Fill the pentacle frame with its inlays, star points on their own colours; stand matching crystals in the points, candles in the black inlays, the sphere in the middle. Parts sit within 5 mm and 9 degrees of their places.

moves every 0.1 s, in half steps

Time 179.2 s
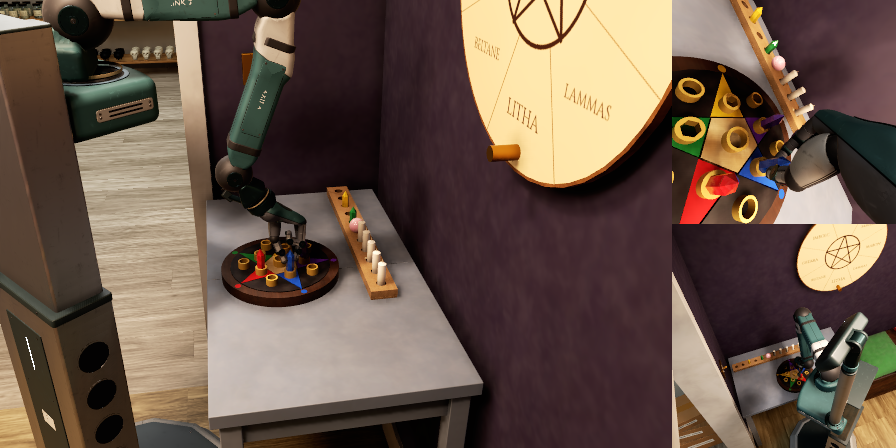C528 R480680546508597479587504548004t517534625i516560625m507545563e476541545

R499510501t500499500i500501500
Rt500497500i500503500
Rt500495500i500505500
Rt499494500i500505500m500498503
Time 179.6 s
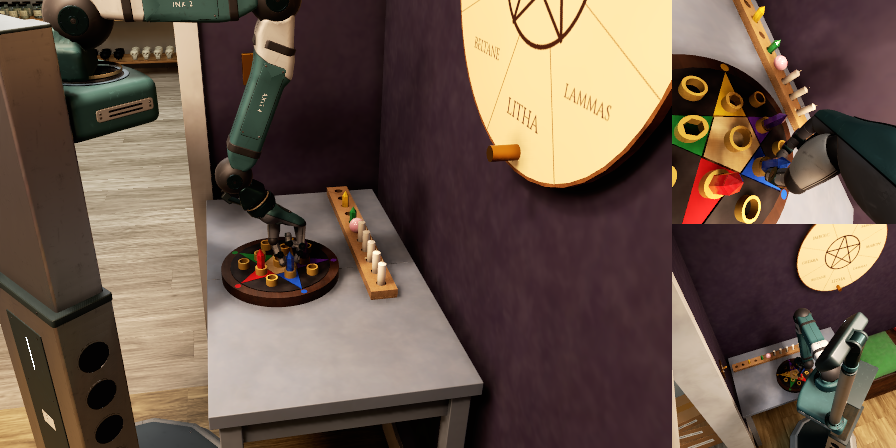C528 R480681546508597478587504549010t517530625i516564625m507545563e476543545

Rt499496500i500503500m500498505
Rt498499500i499501500m500498508
Rm500500506
R500498500t499498500i499502500m500501505
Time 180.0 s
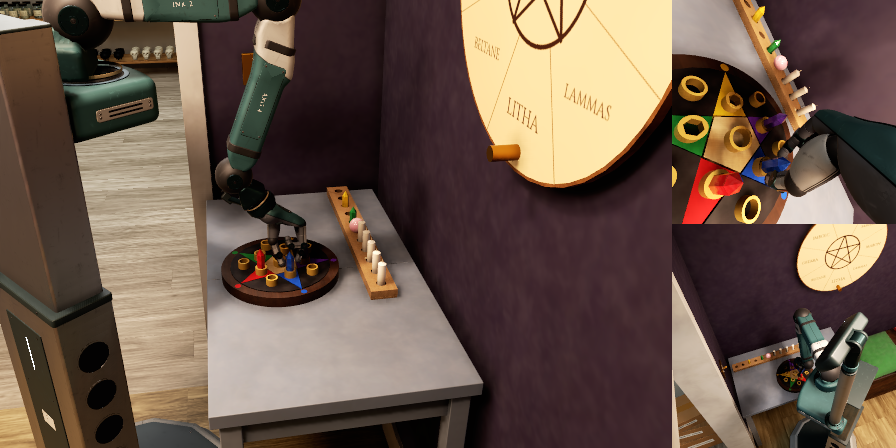C528 R480681546508597479587504549012t515527625i515566625m507543571e476543545

R500480500i500502500m499501503
R503460506
R510448532503496500500m500500502
R520446560504490502500
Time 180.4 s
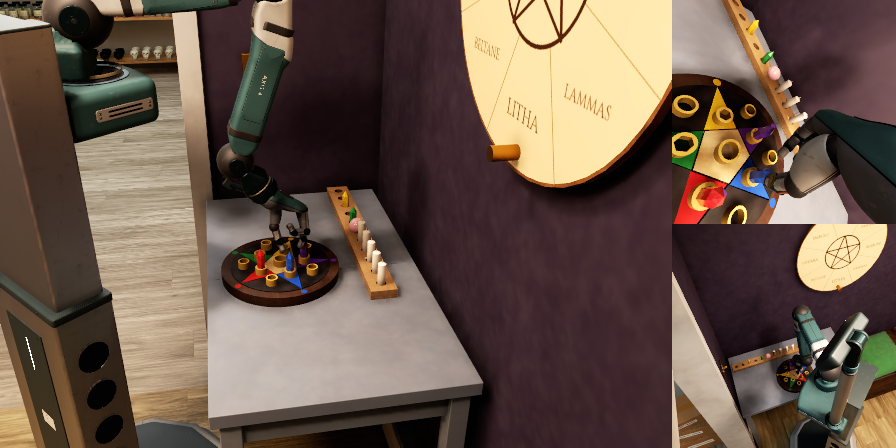C528 R482672550508598480586503551016t515525625i515568626m506543574e475535547

R529464588506486503500
R534486605506484503500
R538498612507486505500
R538500612507488505500
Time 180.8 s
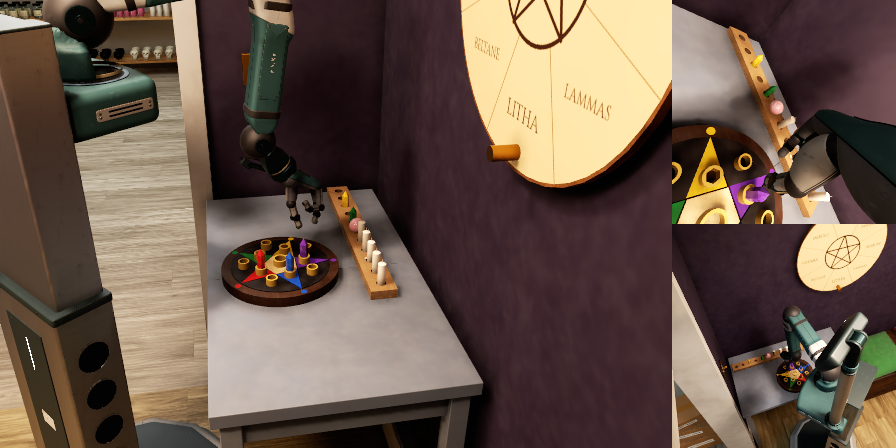C528 R490669572507599485580503560015t515525625i515568626m507543574e469528560

R536498613507490505500
R535498615510494505500
R536500616510496505500
R538500615508496506500
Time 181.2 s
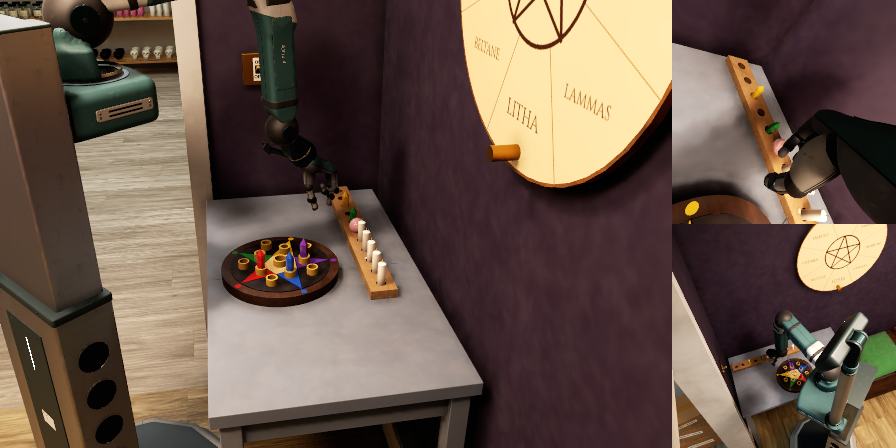C528 R498669597504600491577503564016t515525625i515568626m507543574e464528571

R536498613507496505500
R538498612507498505500
R536500613507498505500
R535500612507498505500
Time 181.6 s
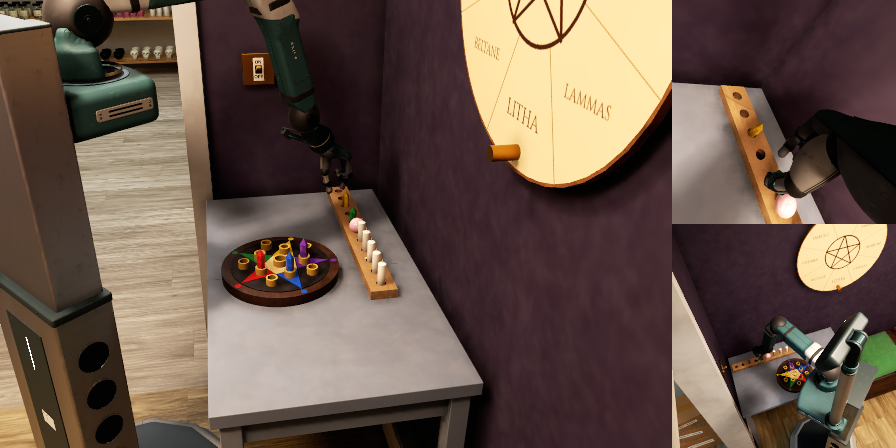C528 R506669621500600496575503566016t515525625i515568626m507543574e459534579

R535508606504498504500
R532520596504500504500
R520534563504500502500
R509540530
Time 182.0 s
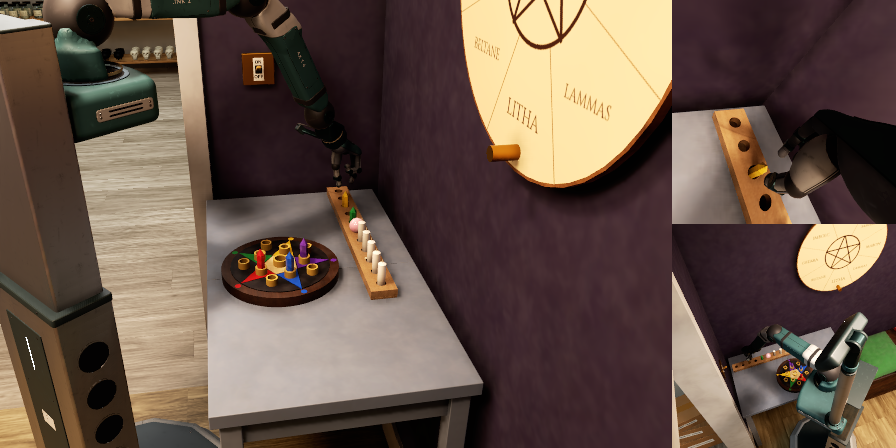C528 R511674638497600498575504566016t515525625i515568626m507543574e457546584

R501526510
hold
R500500500
hold
R501504499500502500500
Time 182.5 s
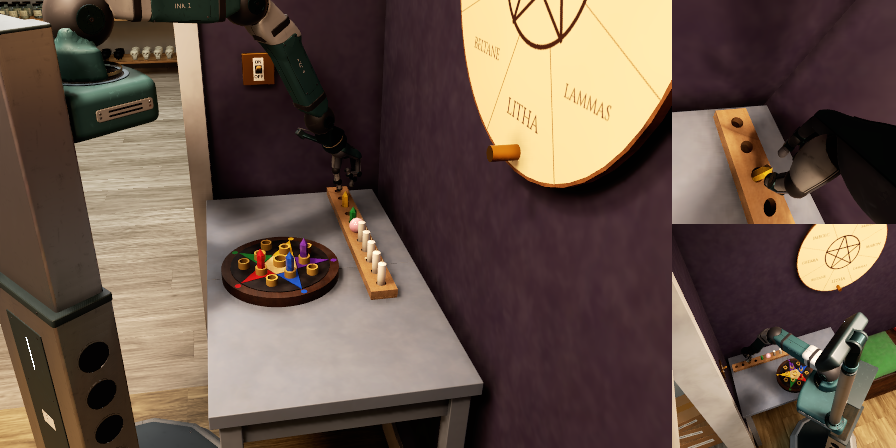C528 R511676639497600498575503566016t515525625i515568626m507543574e457551585

R501516499
R500528500
R500534500
R500532500t500506500i500495500
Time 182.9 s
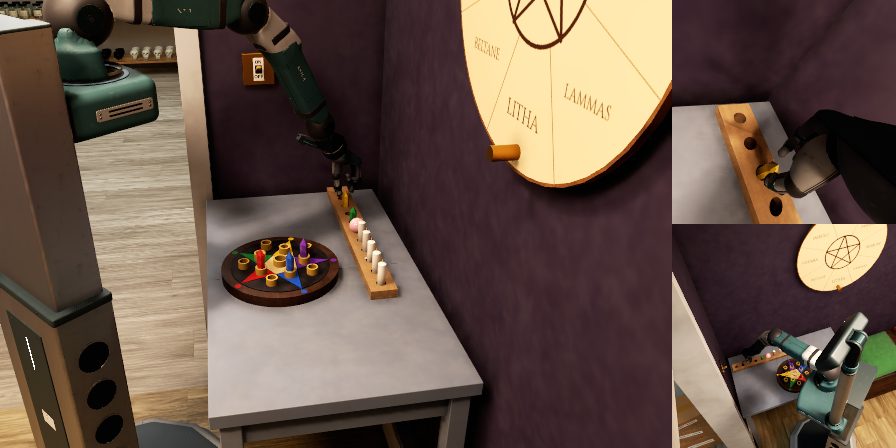C528 R512681639497600498575504566016t515525625i515568626m507543574e456556584

R500526500
R500518500t500506500i500494500
R500508500t500506500i500494500
Rt500505500i500494500
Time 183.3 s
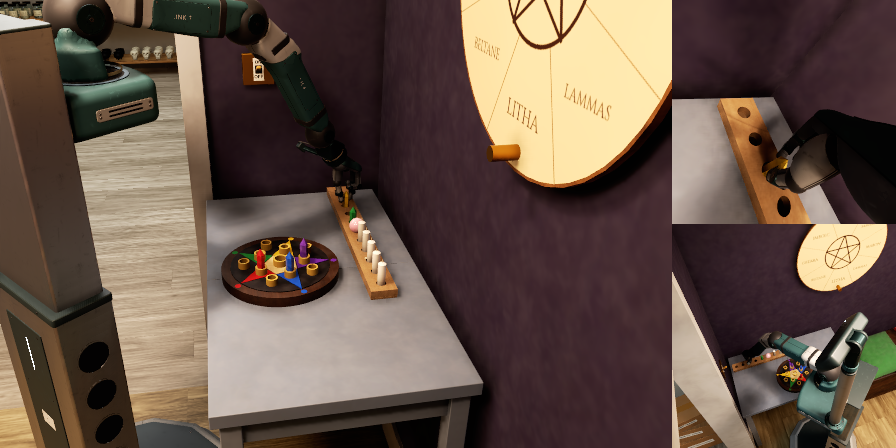C528 R512686639497600498575504566006t515532625i515562626m507543574e456560584

Ri501494500
R500500500500500500500t500504498i501496498m500500499
Rt500508497i501493497m500500497
Rt501508497
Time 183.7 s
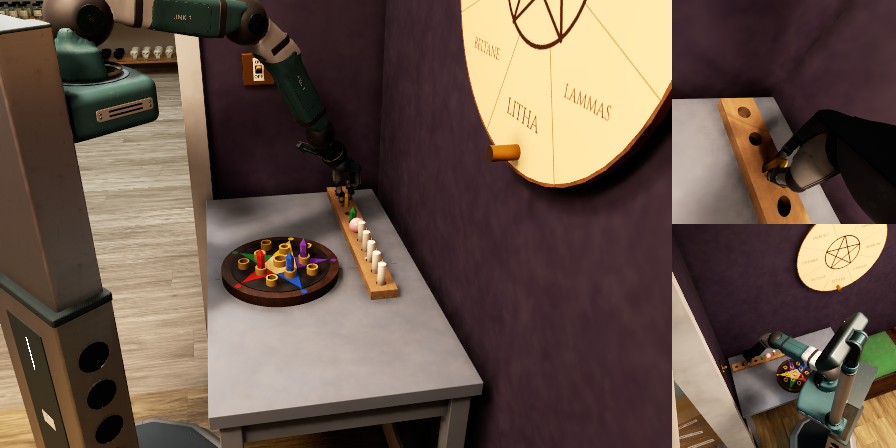C528 R512686639497600498575503566004t515533625i516560625m507543573e456560584

R500500500499498499500t501509498i501492498m500500497
R499498501493484493500t501508498m500500497
R497498503485468484500
R494500503481456477500m500500497
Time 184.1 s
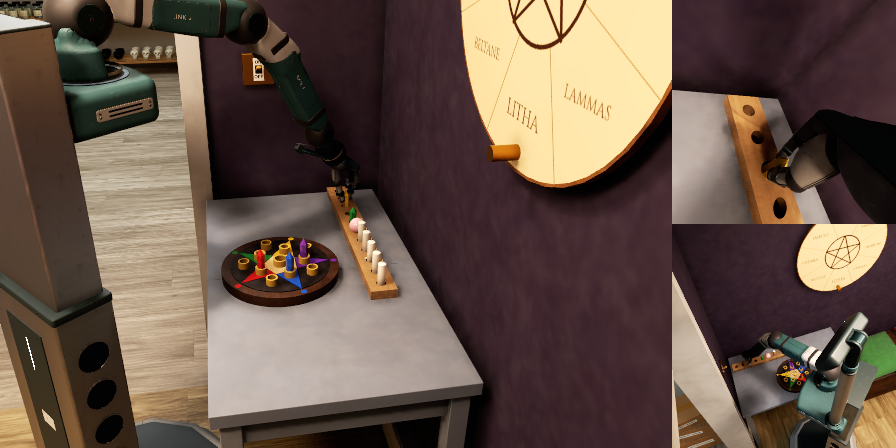C528 R512685639501600495570503572003t515534625i516560626m507544570e456560584

R493500504480450472500
R491500502480448467500m500500497
R493502501483448464500
R492504500487456466500m500500497
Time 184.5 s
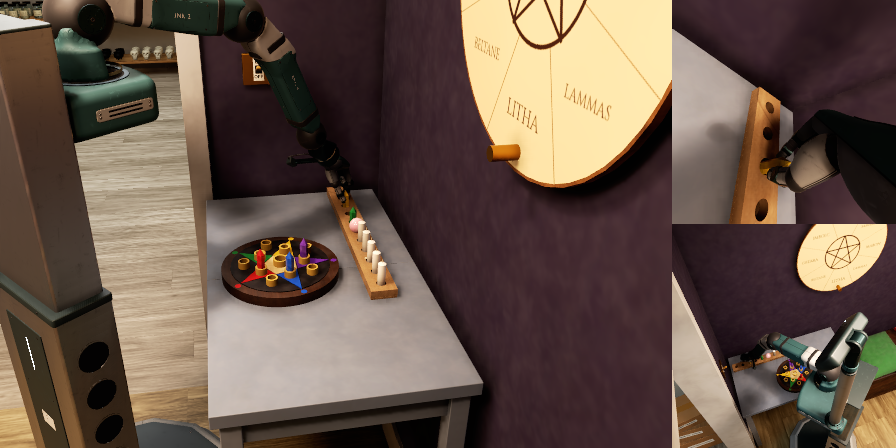C528 R511685639527595485539503592003t515534625i516560626m507544567e454560586

R493502498491466470500
R497500500495482483500
R500500500497494494500
hold
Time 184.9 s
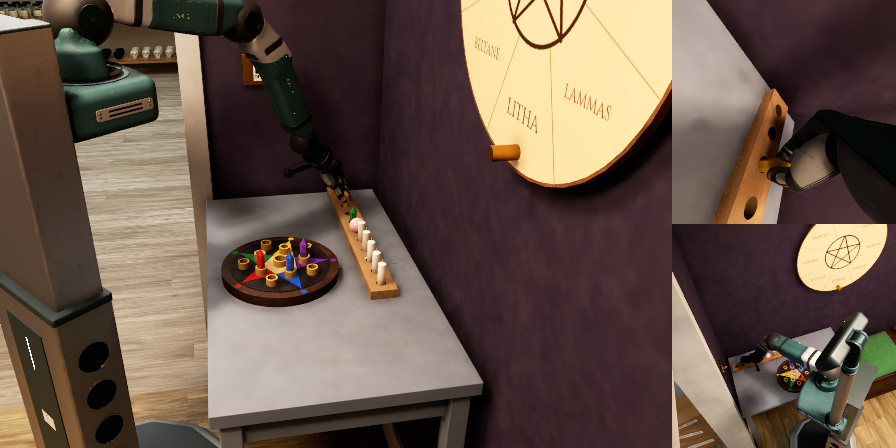C528 R511685639547587487520503598003t515534624i516559626m507544565e453560587

hold
R500484500t500509497i501491497m500501500
R499466499t501514496i502487496
R497452494501502501500t502516495i503485495m500501499
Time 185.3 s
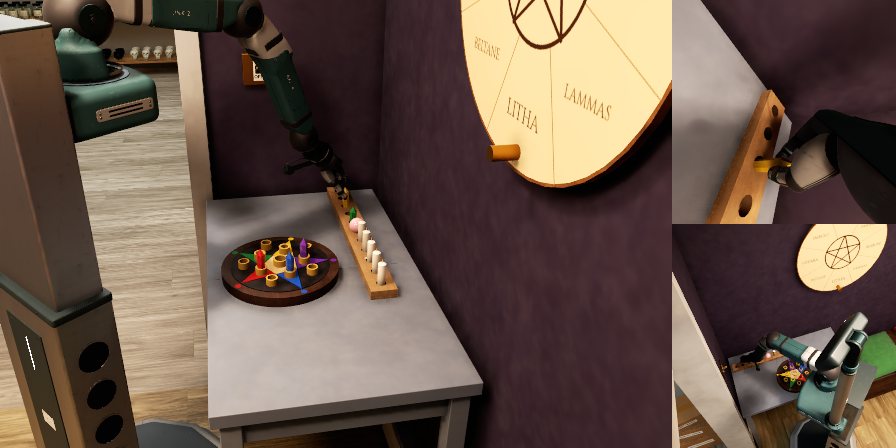C528 R511682639547587487520503598001t515535624i516558625m507544565e454556587

R494444484500504503500i503485494
R479438457501508504500
R462440426503512506500i502484494m500500499
R450460405501514507500
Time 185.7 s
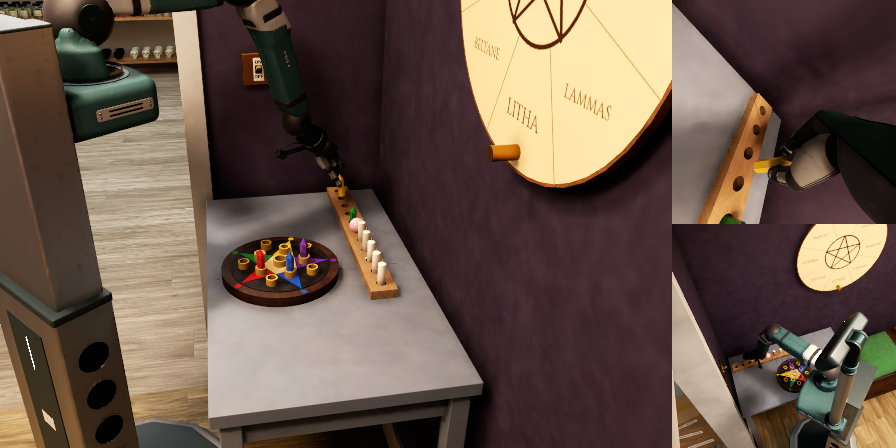C528 R506669631544589487525502597002t515535624i517559626m507545564e455539586

R445484393501516510500
R444498389501518510500
R444500386502520509500
R444500386502522509500
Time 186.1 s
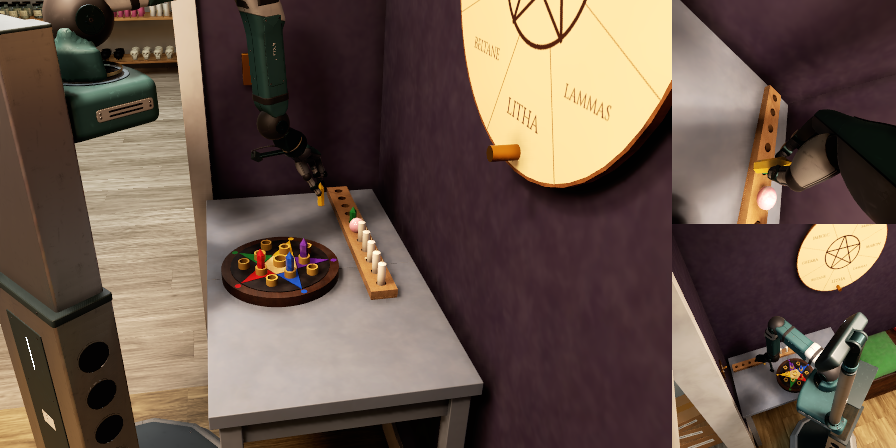C528 R493667607536592483537502593003t515535624i516560626m507545563e457530580

R444500386502524509500
R444500386502524509500
R444504389502524509500
R452512403503522506500
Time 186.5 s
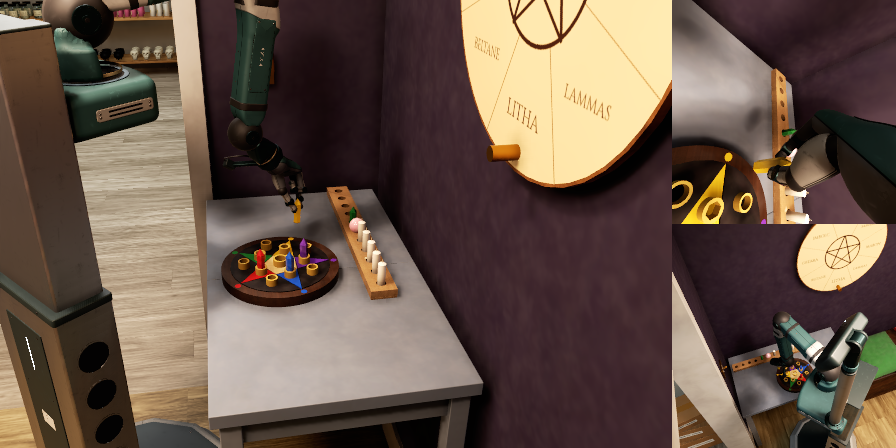C528 R480667584527594480553503585003t515535624i516560626m507545563e462528573

R462520421501518504500
R479530454500510503500
R494534481
R500522494
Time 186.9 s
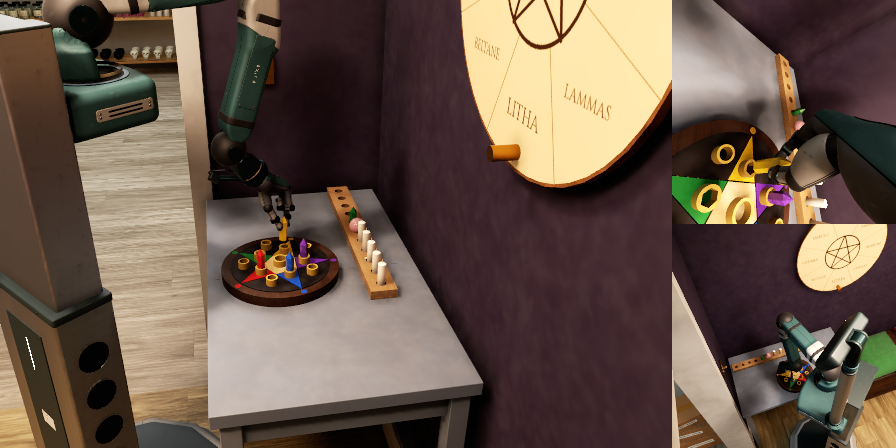C528 R474673573523595479560503580003t515535624i516560626m507545563e466536569

hold
R501500499
R501500499500500500500
R500500500
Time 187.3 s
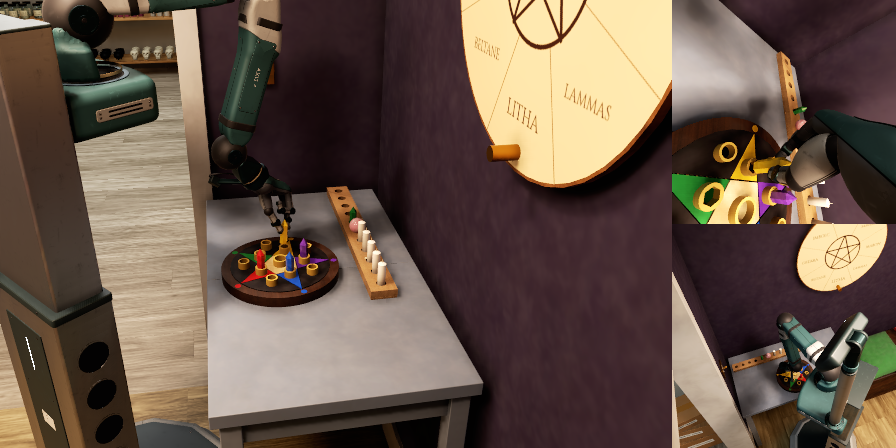C528 R474674573523595479560503580003t515535624i516560626m507545563e467537569

hold
R500502500
R500506500
R500508500
R499508501
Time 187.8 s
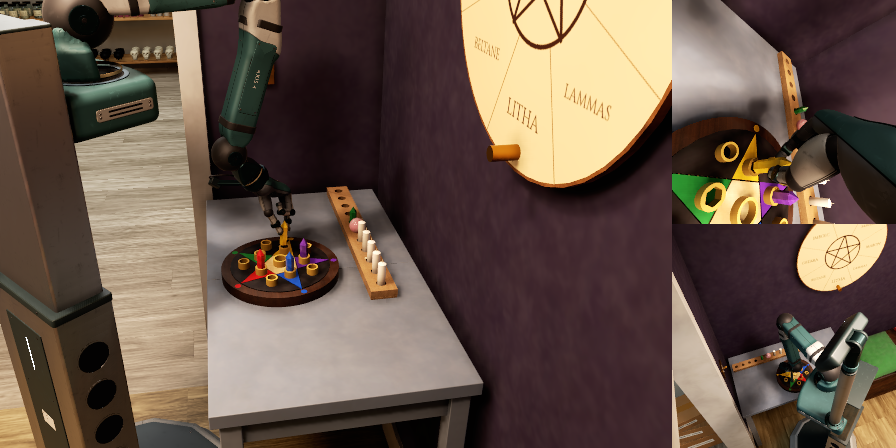C528 R474675573523595479560503580003t515535624i516560626m507545563e467538569

R500510500
R500514500
R500512500t503516495
hold
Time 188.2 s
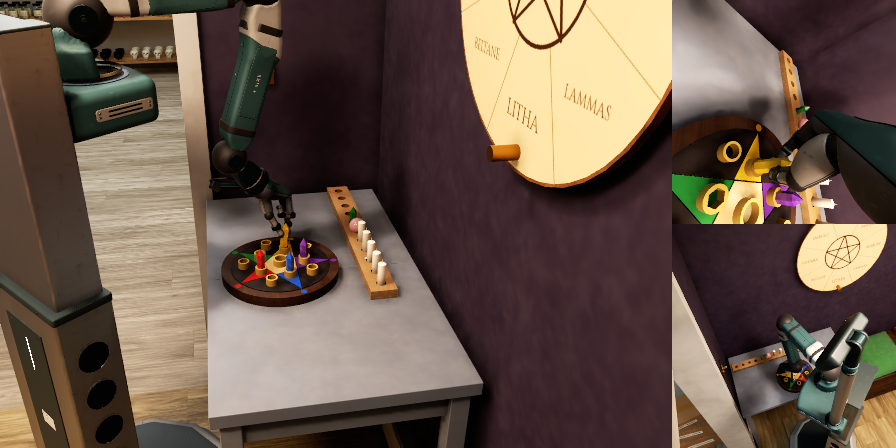C528 R475677573524595479560503580003t514535624i516560626m507545563e467540569

hold
R497500500
R497492500t505516495
R500488500
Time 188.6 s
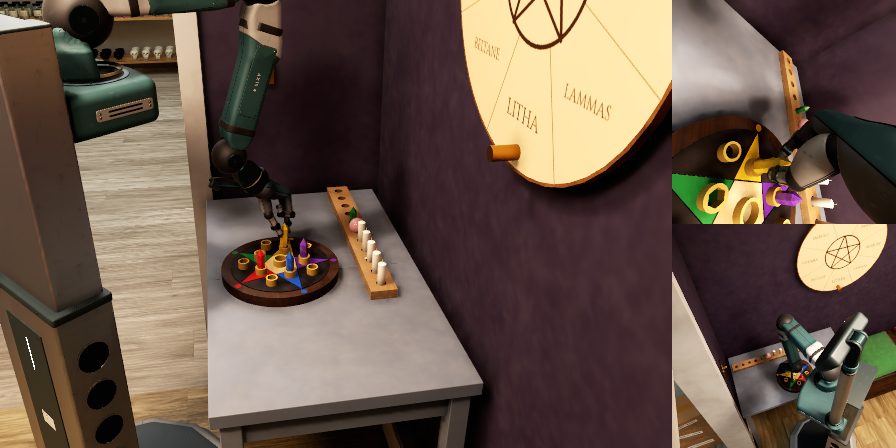C528 R474676573523595479560503580003t516534625i516560626m507545563e467539569

R500486500
R500490500
hold
hold
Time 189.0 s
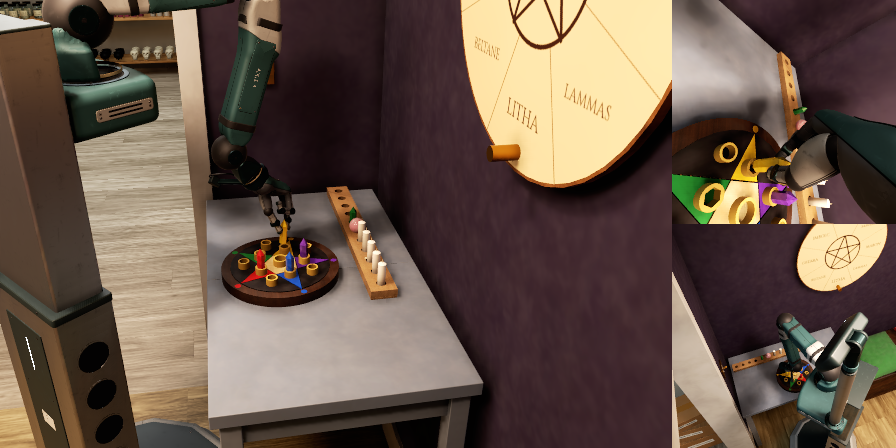C528 R474675573523595479560503580003t517534625i516560626m507545563e466537569

hold
R500502497
R502506496
R503508497
R501510499
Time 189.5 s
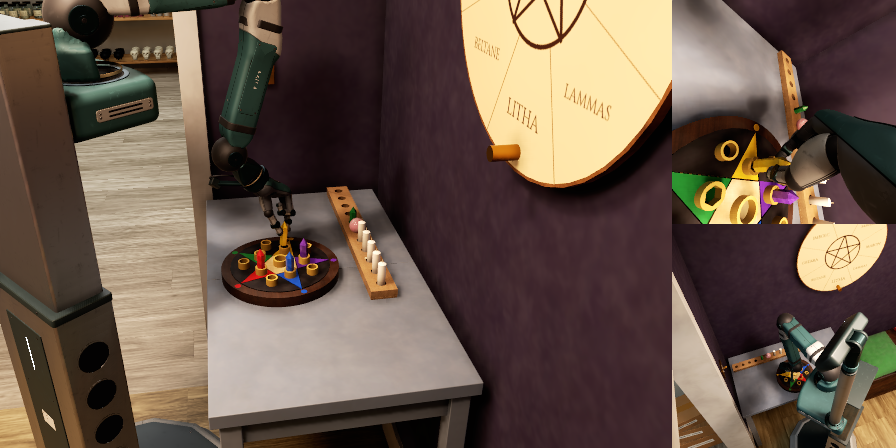C528 R475676572523595478560503580003t517534625i516560626m507545563e467538569

R500512500
R500512500
R500510500500500500500
R500504500
